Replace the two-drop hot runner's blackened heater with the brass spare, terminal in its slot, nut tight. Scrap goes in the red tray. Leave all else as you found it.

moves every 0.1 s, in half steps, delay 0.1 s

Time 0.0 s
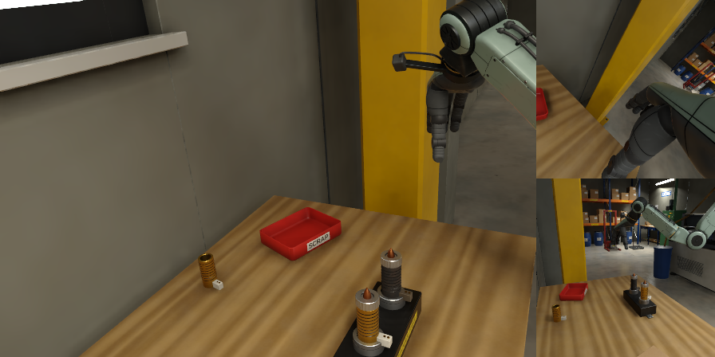C523 R574574448496600507530494595115t519487648i527625649m505626650r484626645e609562349

hold
Rm500498500
Ri497500500m500477498r500488501
Ri495500500m501448482r500451492
Ri493500499m502437455r502431465
Rm502456451r503443438
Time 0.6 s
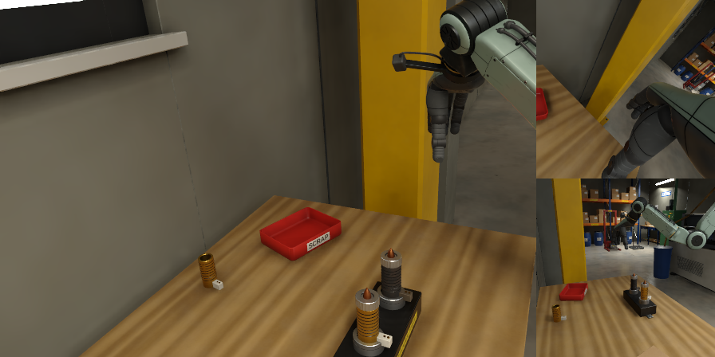C523 R574574448496600507530494595104t519487648i524625649m505596645r484604646e609562349

Rm502482467r504475447
Rm501496487
Rm500499492r500500492
Rm500500494
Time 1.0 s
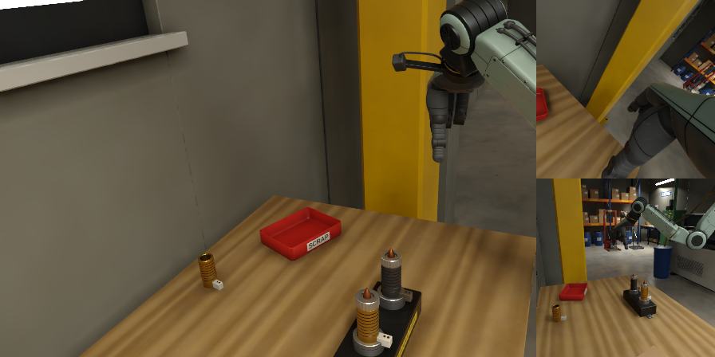C523 R574574448496600507530494595081t520487647i520621650m508553595r487548581e609562349

B505500500
B516500500
B529500500
B538500500
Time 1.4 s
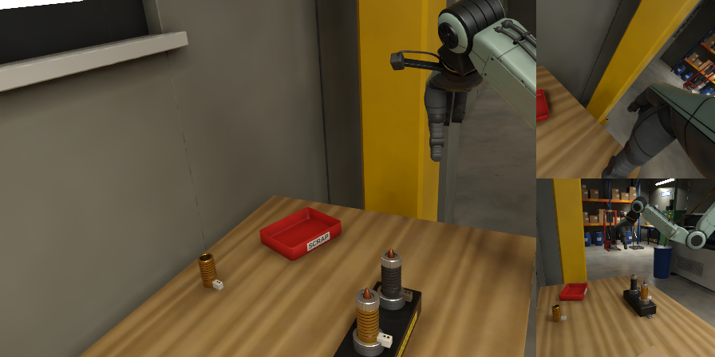C523 R573573449496600508530494595081t520487647i520621650m508553590r487548580e607562350

B539500500
B531500500
B517500500
hold
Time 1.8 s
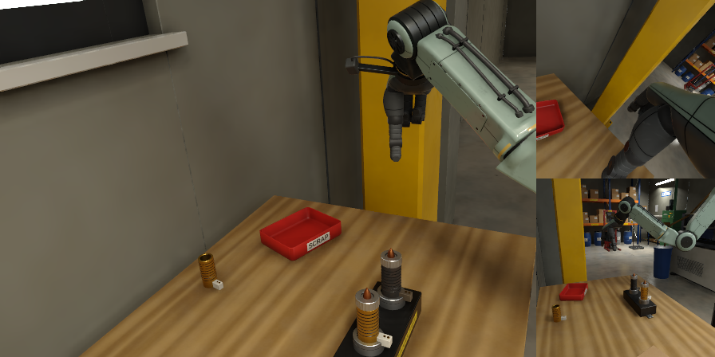C523 R556575457497600507530494595081t520487647i520621650m508553590r487548580e593562357

hold
hold
hold
hold
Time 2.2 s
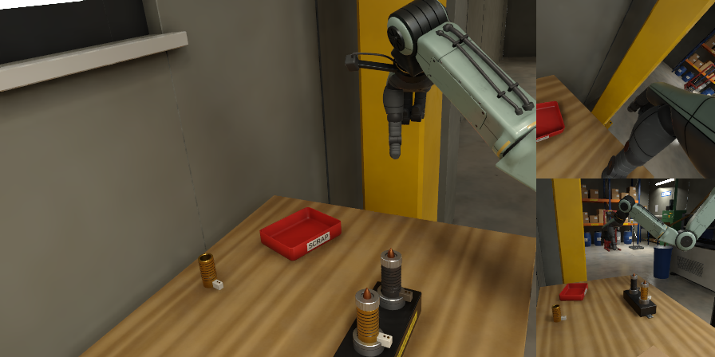C523 R558573456496600507530494595081t520487647i520621650m508553590r487548580e592562358

hold
hold
hold
hold
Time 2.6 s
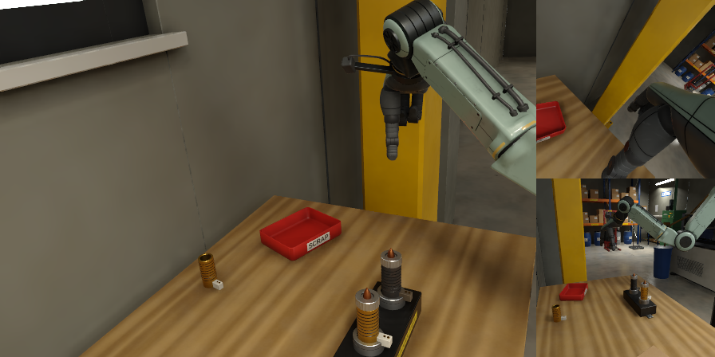C523 R557574457496600507530494595081t520487647i520621650m508553590r487548580e591562358

R497502498i500501500
R494504481500498503500t500503501i500497500
R491506457501494506500t500507501i500493500
R489510433501490508500t500510501i500491500
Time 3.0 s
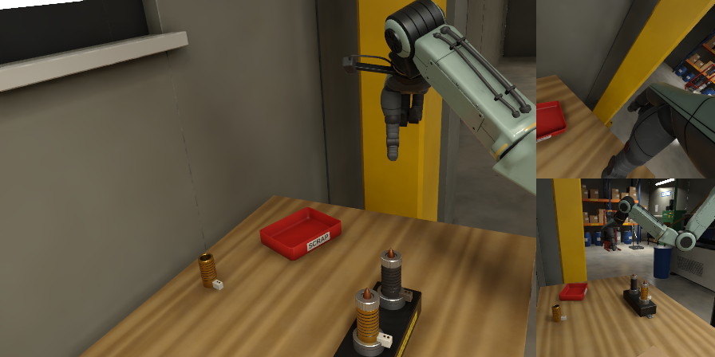C523 R556574455495600507529494596079t520488648i520620650m508553590r487548580e592563356

R484514415499488512500t500510500i500491500
R480518407498488513500t500510500i500491500
R478520406500488514500t500510500i500490500
R478520406500486514500t500511500i500489500
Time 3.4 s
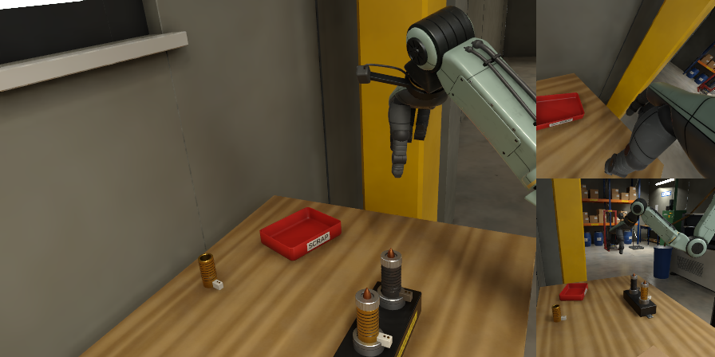C523 R553577438487599507522496598060t520501649i520607650m508553590r487548580e597570343

R481518406498486513500t500511500i500489500
R480518404498486513500t500511500i500489500
R480520404498486513500t500510500i500495500
R481518410496486512500t500499500i500499500
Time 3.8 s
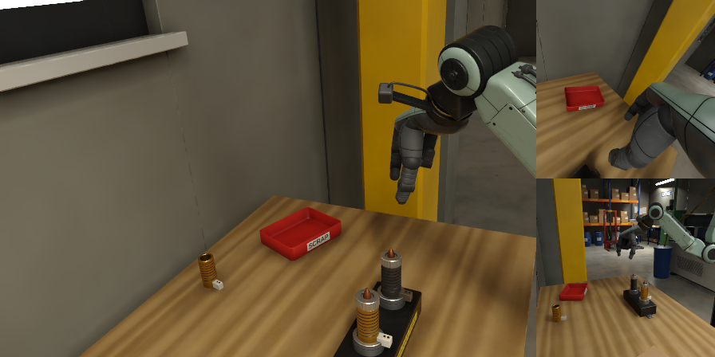C523 R548581416476597506512497599039t520515649i520593650m508553590r487548580e606576327

R482516418496488512500t500508499i501489499m500500498r500500498
R485514435497490510500t499500500i500498500m500500501r499500500
R491510454497492508500t500504500m500500501r500500501
R493504478r500500501
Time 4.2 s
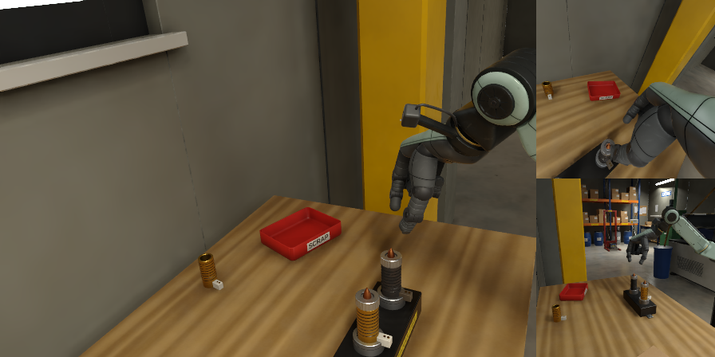C523 R544584399468595502503499600029t519521648i520586650m508552589r487548579e615579314

R497502493
hold
hold
R496504502499506494500
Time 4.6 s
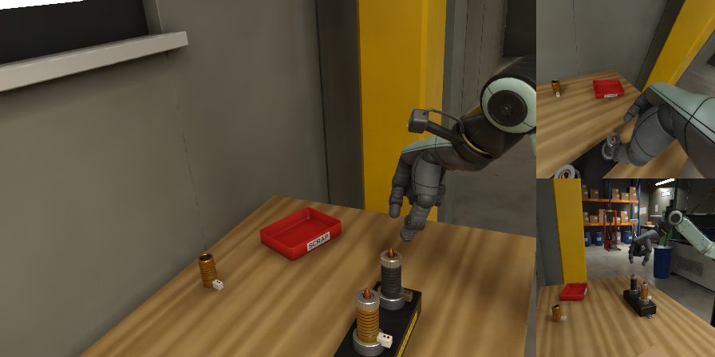C523 R543585395466594501502500600030t520522649i520589650m508553590r487548580e617579312

R493510503499512487500
R489516505498518482500
R485522507497524476500
R484522508494526474500
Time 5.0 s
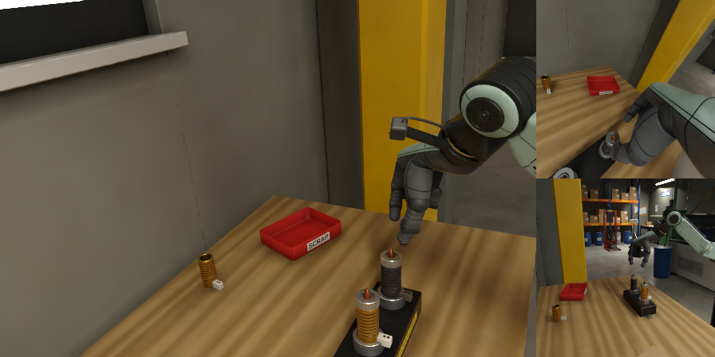C523 R542587396474597503510500599030t520522649i520589650m508553590r487548580e613578315

R485522507494526474500
R487524508493526475500
R488526506493526478500
R492532504495528487500
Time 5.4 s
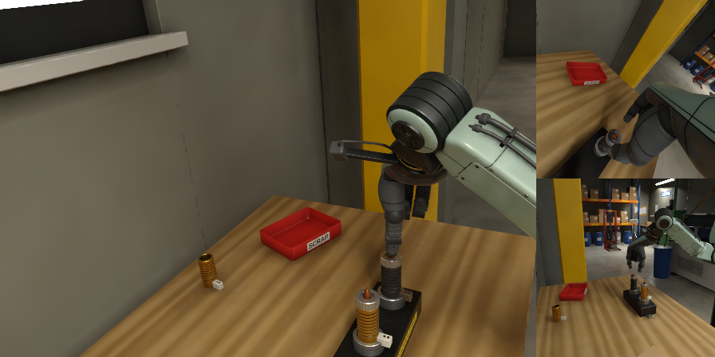C523 R540593398494600502530500595030t520522649i520589650m508553590r487548580e600576323

R499540502497528493500
R502536501500524497500
R501526498500518500500
R498514499
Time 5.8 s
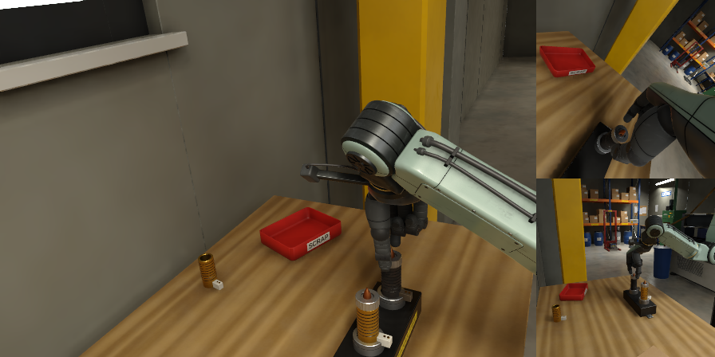C523 R539601398501600500549500587030t520522649i520589650m508553590r487548580e595574325

hold
R500500500500500500500
hold
Rt500502500i500498500
Rt500506500i500495500
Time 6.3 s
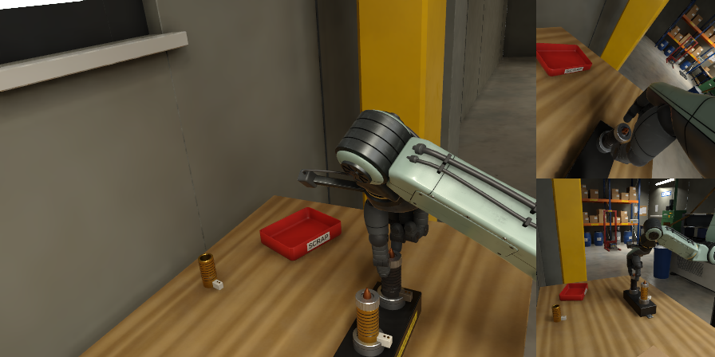C523 R539602398500600500553500585030t520522649i520589650m508553590r487548580e594574326

Rt500509500i500492500
Rt500510500i501490500
Rt500511500i501489500
Rt500504500i500495500
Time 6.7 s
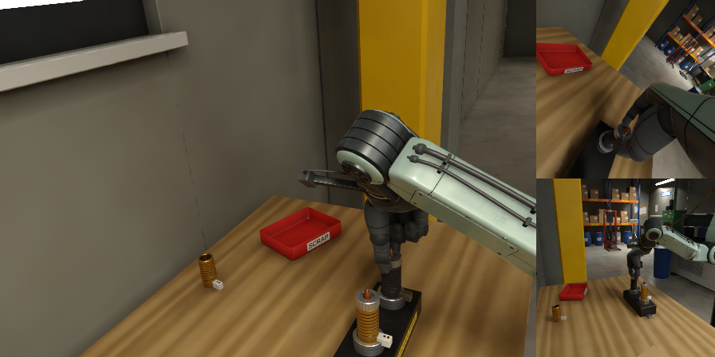C523 R539602398500600500553500585016t520531649i521581650m508553590r487548580e594574326

Rt501507497i501491497m500500498r500500498
Rt501517495i502482494m500499496r500500496
R500500500500494500500t502524492i504475491
R500498500500464500500i504477492m500500496r500500496
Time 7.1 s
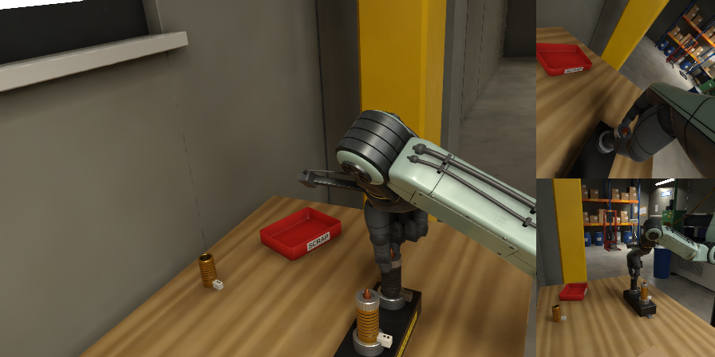C523 R539603398501600500552500585014t520532648i520579650m508552587r487548577e594574326

R500498500499432502500t502525492i504476492m500500496r500500497
R501498498499420502500m500500496r500500497
R501498498502422501500m500500496r500501497
R500498500502426501500
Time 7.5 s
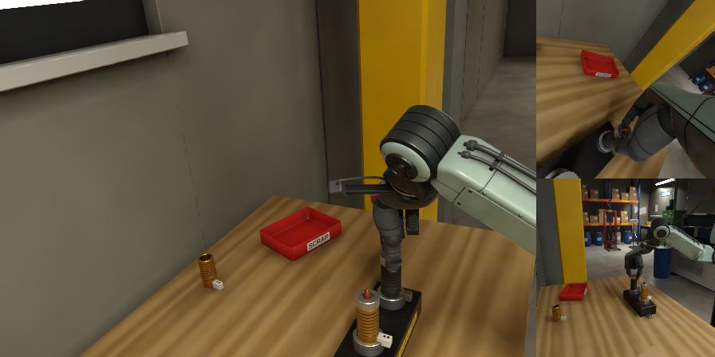C523 R539602398501600499505501600014t520533648i521579650m508552582r487548573e604577321

R502498501500430503500m500500496r500501497
R502498501500434503500
R502498501502436501500m500501497r500501497
R502498501500434500500
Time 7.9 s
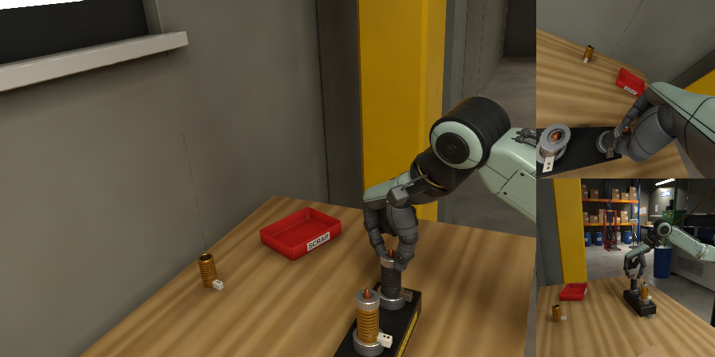C523 R539602398501600500454500589014t520533648i520579650m508552578r487550570e612578317

R502498501499434502500
R502498501499434502500m500501499r500501499
R502498501499438502500
R500498503499460502500
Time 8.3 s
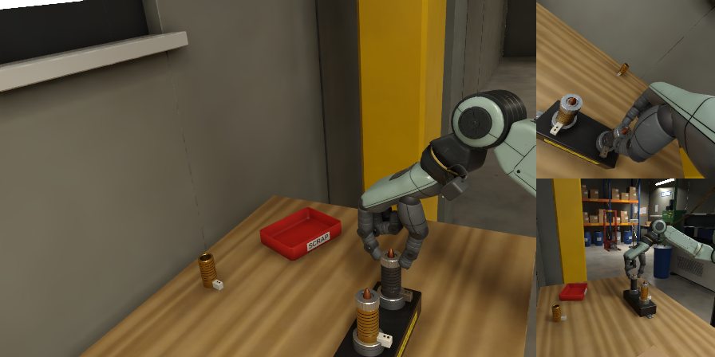C523 R539602398500600501414500551014t521533648i520579650m508554576r486551567e612578321

hold
R500496503500498500500
hold
R502498501t499520494i503480494
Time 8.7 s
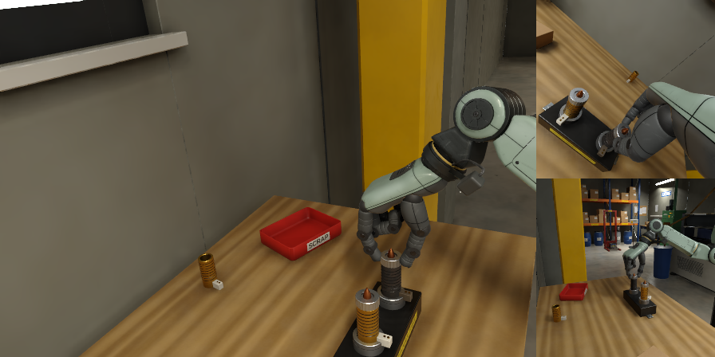C523 R539602398500600501411500545015t521533648i520579650m508554576r486551567e612578322

R508498496t500508498i501492498
R514500490t500499500i500501500
R513500485
R510500483t500497500
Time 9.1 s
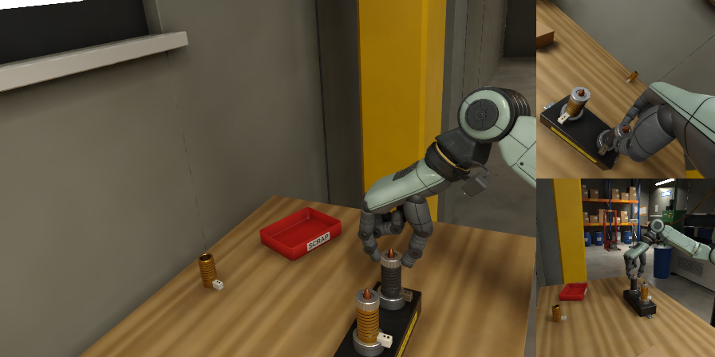C523 R540602397499600501411499545016t521534648i520585651m508554576r486551567e613578320

R507502480t500497500i501495499
R508502479t500496500i501494499
R510502480t500494500i501496498m500499503r500499503
R513502482t499493500i500497498m500498508r500499506
